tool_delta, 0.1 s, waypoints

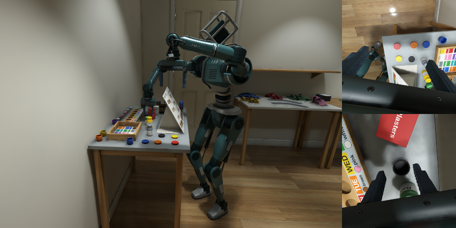R -172 443 1462, 1 99 17, 100 0 -4, 53. L 10 139 951, 0 100 -1, -94 0 34, 110. Base. Camera 1299, 1 29 96, 100 -2 0

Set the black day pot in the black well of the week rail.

R499500500500500500500 L500500500500499499500 B500499500
